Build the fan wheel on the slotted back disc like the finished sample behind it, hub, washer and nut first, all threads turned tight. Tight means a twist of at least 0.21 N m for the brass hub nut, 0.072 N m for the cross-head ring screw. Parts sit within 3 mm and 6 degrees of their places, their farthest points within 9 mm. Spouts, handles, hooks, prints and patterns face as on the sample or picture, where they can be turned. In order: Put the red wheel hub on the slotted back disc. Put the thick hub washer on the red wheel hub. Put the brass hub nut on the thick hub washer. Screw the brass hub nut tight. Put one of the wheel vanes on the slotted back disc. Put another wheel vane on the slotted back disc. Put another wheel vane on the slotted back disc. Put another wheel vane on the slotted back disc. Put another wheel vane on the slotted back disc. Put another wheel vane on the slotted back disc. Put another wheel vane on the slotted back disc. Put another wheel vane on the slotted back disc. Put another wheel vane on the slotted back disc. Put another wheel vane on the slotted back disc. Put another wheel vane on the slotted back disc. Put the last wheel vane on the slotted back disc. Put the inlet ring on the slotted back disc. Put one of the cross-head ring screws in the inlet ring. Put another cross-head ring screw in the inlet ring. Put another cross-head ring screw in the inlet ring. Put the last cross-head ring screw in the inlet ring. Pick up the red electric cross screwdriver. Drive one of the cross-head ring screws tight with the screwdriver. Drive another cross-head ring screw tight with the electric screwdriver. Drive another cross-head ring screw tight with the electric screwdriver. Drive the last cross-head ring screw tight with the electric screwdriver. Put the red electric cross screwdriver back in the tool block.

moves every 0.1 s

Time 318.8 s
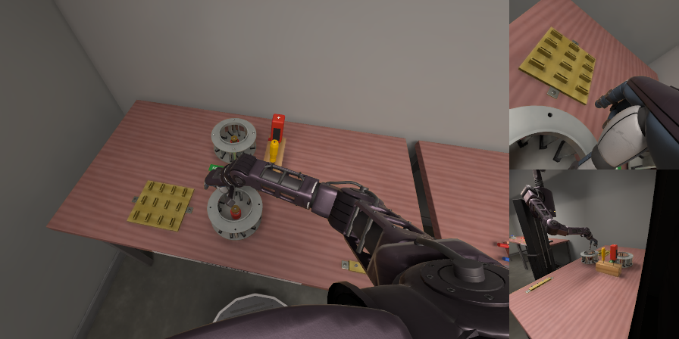C557 R470668336500600500410500544058t513490604i514586605m505536566r492534555l482533550e548611294 E486556

hold
R503499497500502500500t500507501i499493498
R509499494500505500500t500511496i499488491
R521499489500509500500t500512494i500488489
R535499483500514499500t500512488i500490488
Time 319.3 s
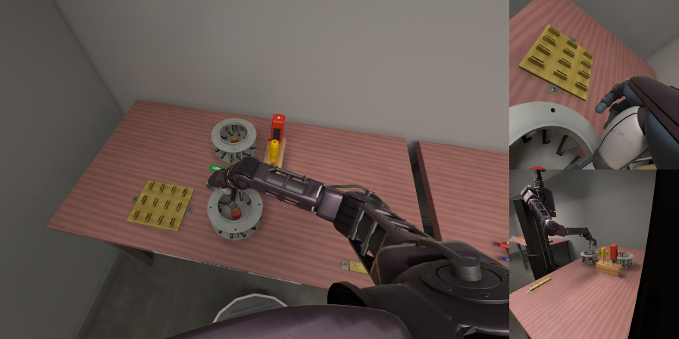C557 R474668334500600500413500549041t513501601i513573598m505537563r492534555l482533550e552612292 E486556

R546499478500519500500t500512489i501490493
R550499476500521500500t501512493i501489497
R551499476500522500500t501510497i501490500
R551499476500522499500t501512499i501490500
R550500477500521499500t501510499i501495500
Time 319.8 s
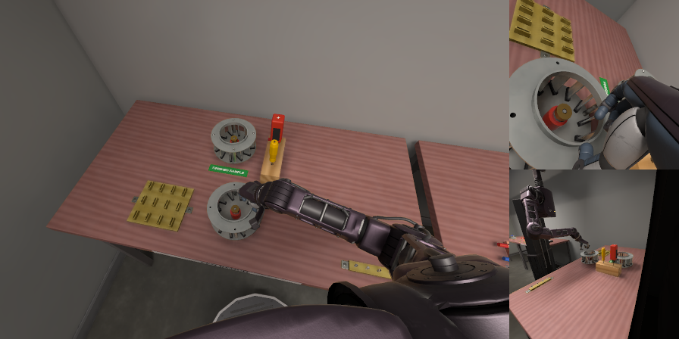C557 R497667324500600500434500575017t514518591i514558592m505537563r492534555l482533550e571615275 E486556

R551501477500521499500i501496500
R551503476500522500500t500502500i500499500
R551505476500522500500t499495500i500495499m500500499r500500499
R550507476500522500500t500497500i500499500m500499500r499500500
R551508477500522499500t500499499i500498499m500499500
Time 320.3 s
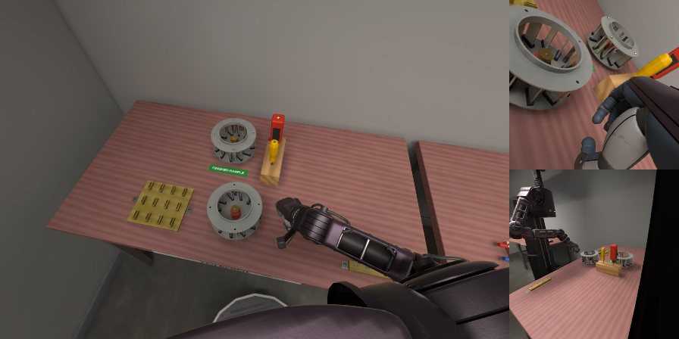C557 R522668313499600500465500594010t514521591i515553591m505537562r492534555l482533550e586611255 E486556

R550510477500521499500t501504499i501497499m500500499r500500499l500500499
R550511477500521499500t500501500i500499500m500501500r501500500l500500501e518483466
R549513478500521499500t500502499i500498499m500501499r500500499l500500499e515484467
R549514478500522499500t500501501i499503501m500500501r500500501l500500501e511486467
R549516478500522499500e506488467
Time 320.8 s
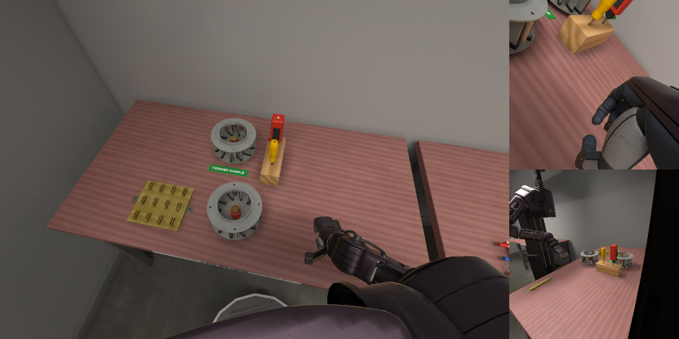C557 R546674302500600500500500600007t514524590i515552591m505537561r492534555l482533550e594603238 E486556

R548517478500522499500e503489468
R548517478500522500500
R547517478500521500500
R546521479500520499500
R540527482500517499500
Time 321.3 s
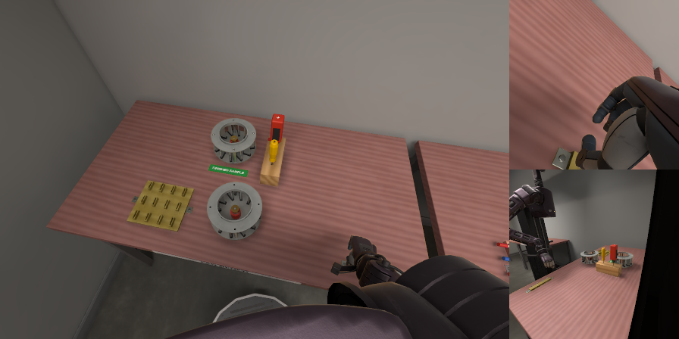C557 R570682291500600500535500594008t514525591i515554592m505536562r492534556l482533551e594599224 E486556

R529530487500513499500
R515528493
R504520498
R500510500
hold
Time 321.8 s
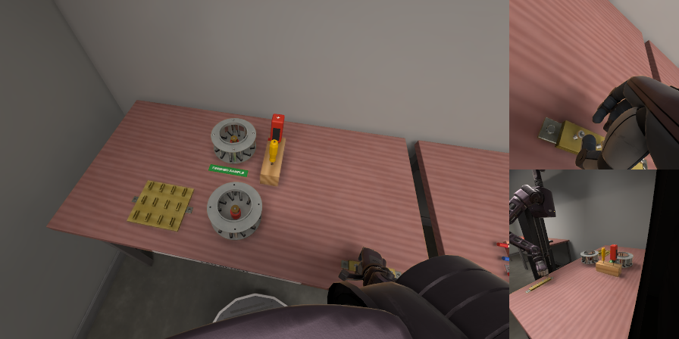C557 R578693288500600500545500589008t514525591i515554592m505536562r492534556l482533551e588604221 E486556

hold
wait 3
R499500502
hold
R499500502
hold
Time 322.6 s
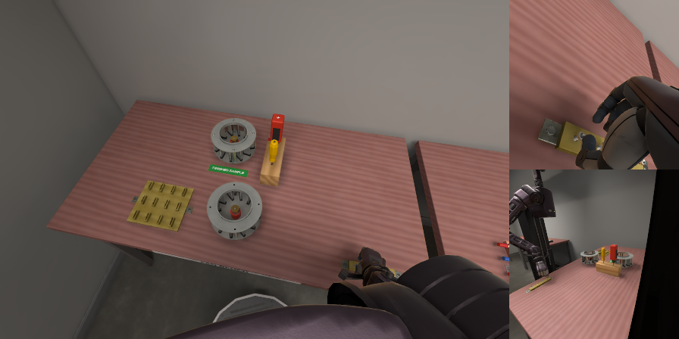C557 R578694288500600500545500589008t514525591i515554592m505536562r492534556l482533551e588605221 E486556

hold
hold
R499504500e501501503
R498508500
R498510500
R498509501
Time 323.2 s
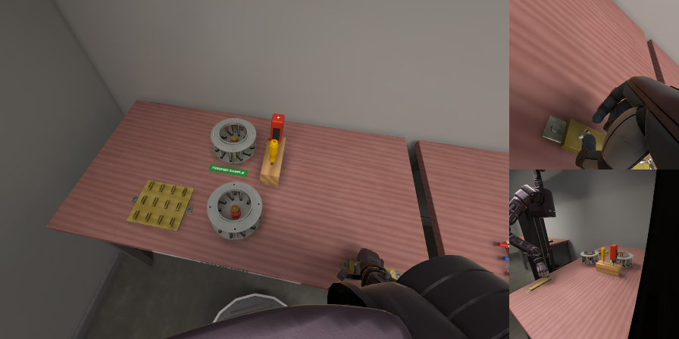C557 R578696288500600500545500589008t514525591i515554592m505536562r492534556l482533551e587606222 E486556

R499506500
hold
hold
Rt500505500i501495500
hold
Ri501495500
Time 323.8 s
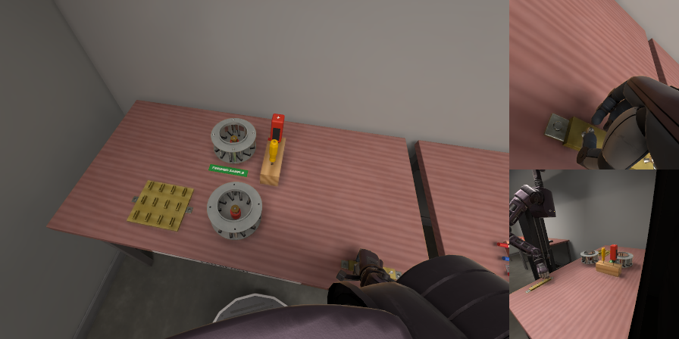C557 R578697288500600500545500589003t514528591i515551592m505536562r492534556l482533551e586607222 E486556

Ri500495500
Rt500502500i500495500
Ri500495500
Rt500500499i500498499l500500499
Rm500500499r500500499
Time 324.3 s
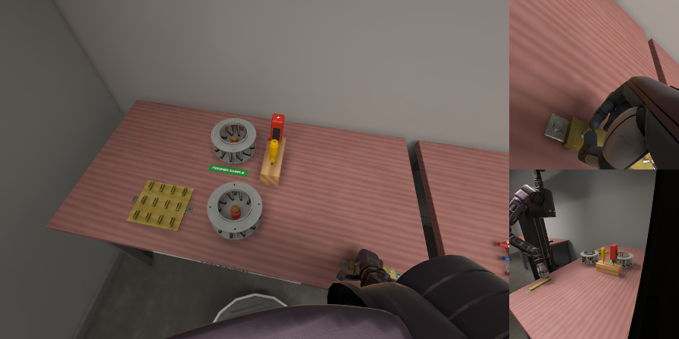C557 R578697288500600500545500589000t514529591i515546593m505536562r492534556l482533550e587607222 E486556

Rl500500498
Ri500500499m500500498r500500498
R499499501
R499498501t500502500i500499500
R499497501
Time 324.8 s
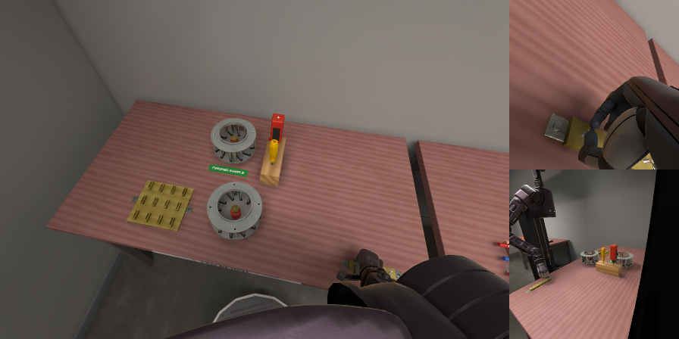C557 R578697288500600500545500589000t514529590i516546592m505536560r492534554l482533548e587607222 E486556

R499496500
R499495500
R499494500
R499493501
R499493501
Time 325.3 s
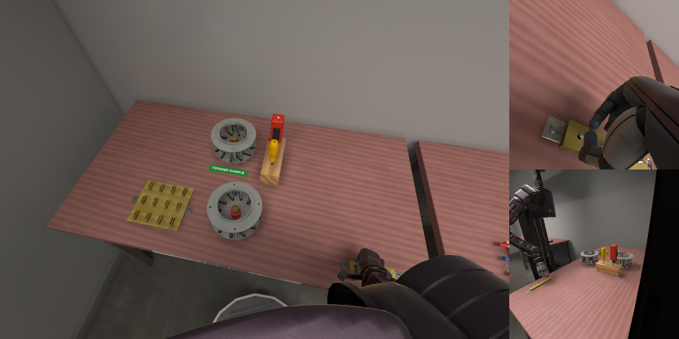C557 R578695288500600500545500589000t514529591i515546592m505536560r492534554l482533548e588605222 E486556

R499492501
R499488501500499500500
R498482501500497500500
R491476505500492501500
R481473511500488501500
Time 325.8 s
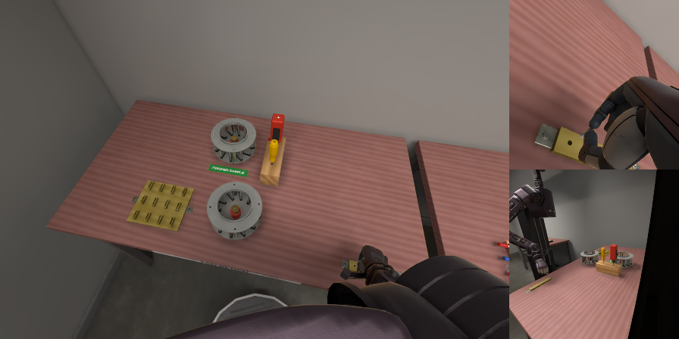C557 R577688289500600500541500591000t514529591i515546592m505536560r492534554l482533548e592600222 E486556

R467476519500485501500e515491522
R456480526500483501500
R450483530500482501500
R449485530499482501500
R448485530499482501500
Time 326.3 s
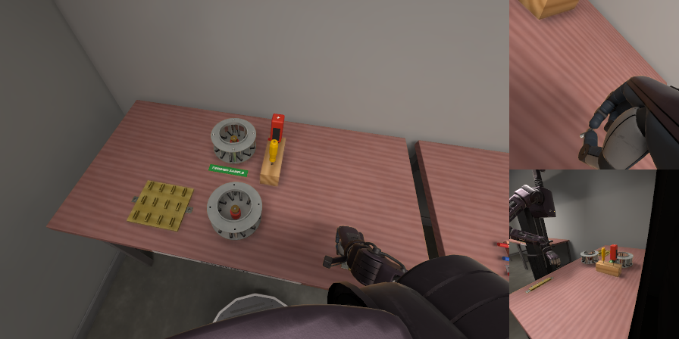C557 R557678300498600500515500599000t514529591i515546592m505536560r492534554l482533548e596601234 E486556

R449485530500481501500
R449484530500481502500
R449484530500481502500
R448484530500482502500
R449485530500482502500
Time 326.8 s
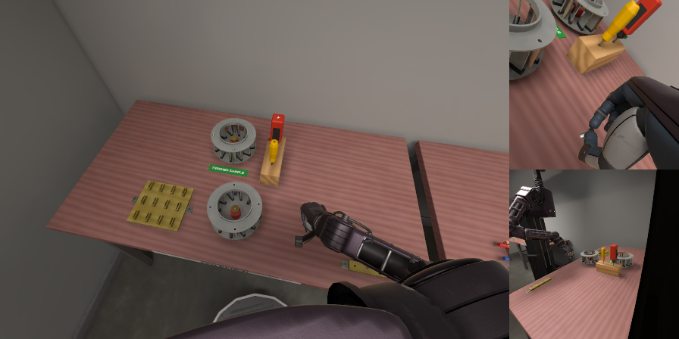C557 R533671314497600499484501599000t514529591i515546592m505536560r492534554l482533548e590608252 E486556

R449485530500482502500
R449485530500481501500
R450487529500482501500
R451491528500483501500
R461504522500488501500
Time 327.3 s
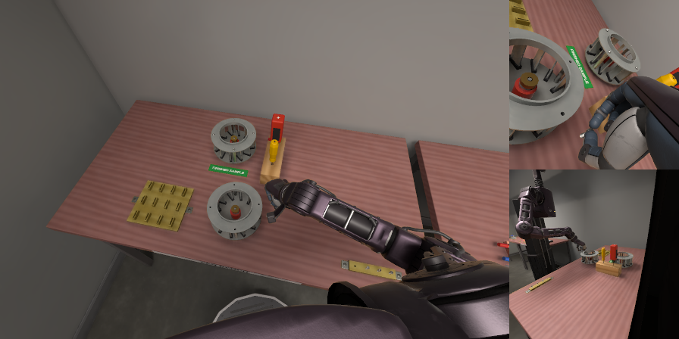C557 R509665328496600497456500590000t514529591i515546592m505536560r492534554l482533548e577613271 E486556

R473517514500493501500
R486523506
R494521502
R499513500
hold
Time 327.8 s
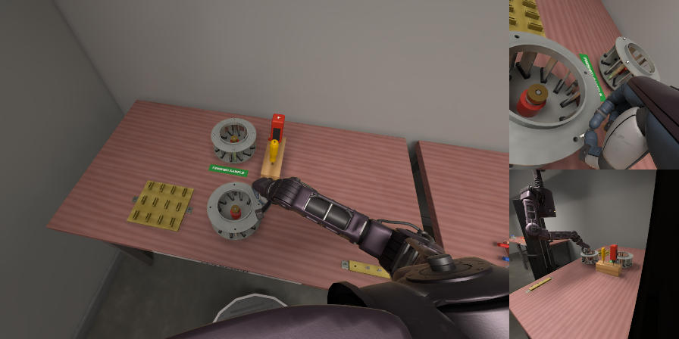C557 R502673332495600497450500587000t514529591i515546592m505536560r492534554l482533548e570616275 E486556

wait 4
R499500499
hold
hold
R498500499498500498500
R497501498495500494500e495497511
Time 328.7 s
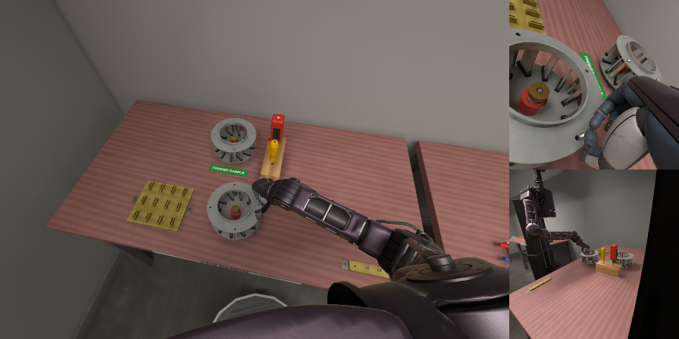C557 R502673332496600496450502587000t514529591i515546592m505536560r492534554l482533548e569616275 E486556

R497501498495500493500
R498501499497500495500
R499501499
R499501499
R499502499
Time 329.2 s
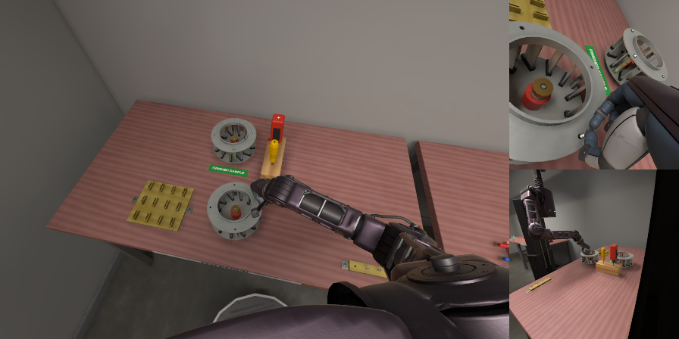C557 R502674332502600492451508587000t514529591i515546592m505536560r492534554l482533548e568616277 E486556

hold
R499502500
hold
R499501499
R499501499
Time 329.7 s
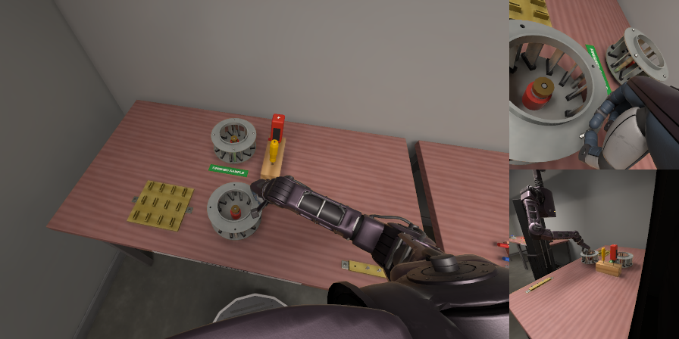C557 R502675332502600492451508587000t514529591i515546592m505536560r492534554l482533548e567616277 E486556

R499502499
hold
R499501500
R499501500
R499501500
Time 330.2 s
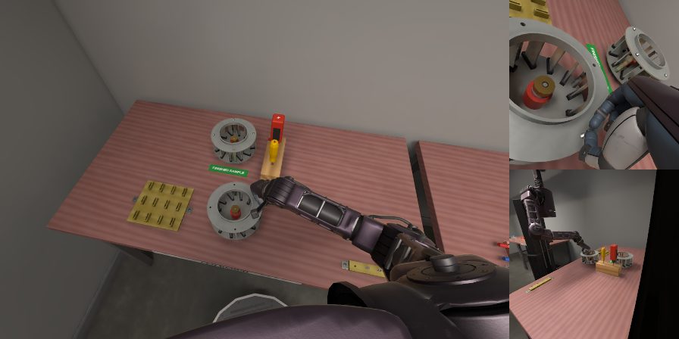C557 R502676332502600492451508587000t514529591i515546592m505536560r492534554l482533548e567616277 E486556

R499502499
R499502499
R499502499
R499502500
R499502499
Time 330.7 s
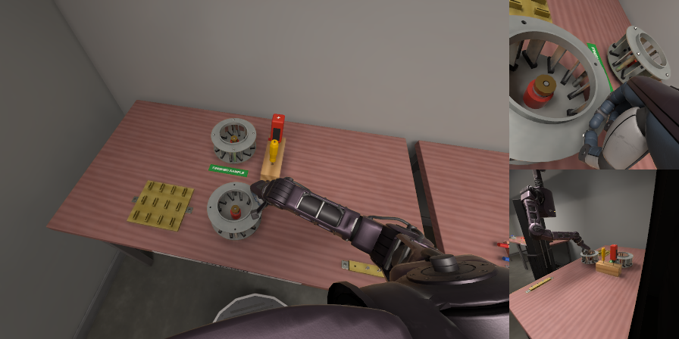C557 R502677332502600492451508587000t514529591i515546592m505536560r492534554l482533548e567616277 E486556

hold
hold
R500500500
hold
hold
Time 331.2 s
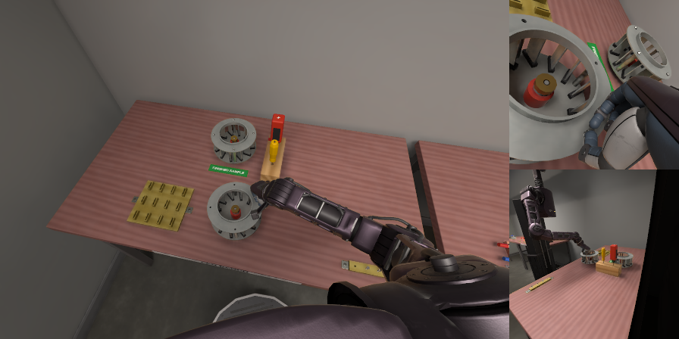C557 R502677332502600492451508587000t514529591i515546592m505536560r492534554l482533548e567616277 E486556

Rt501501499
Ri500499500
Rt500499500i500501500
Rt500496500i500504500
Rt499495500i499505499
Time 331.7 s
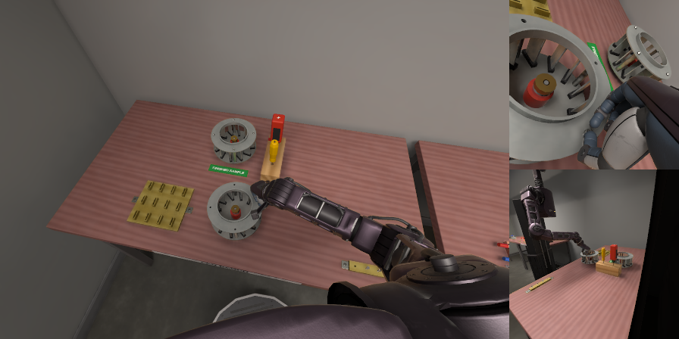C557 R502677332502600492451508587002t515527591i515548592m505536560r492534554l482533548e567616277 E486556

Rt500498500i499505500m500500501r500500501l500500501
Rm500500502
Ri500502500r500500502
R499499499t500499500i500502500l501500501
R499493499
R499485499500501500500
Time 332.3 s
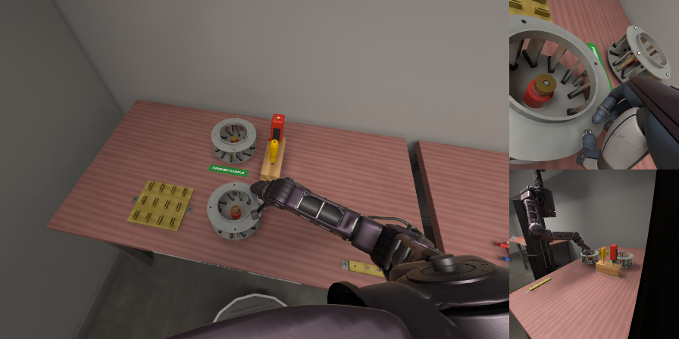C557 R502676331502600492451508587006t515526591i515553592m505536562r492534555l482533550e567616277 E486556

R502475498500504500500
R508471495500508500500
R522481488501512499500
R534496480501514499500
R544507475501515499500
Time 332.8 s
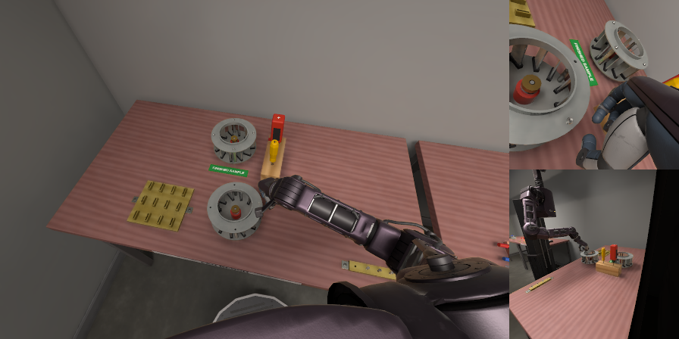C557 R510668327501600493463507593007t514525591i515554592m505536562r492534556l482533550e574615272 E486556

R549510473502515500500
R550512472502516499500
R549512472501516499500
R549511473501516499500
R550511473502516499500e527480468
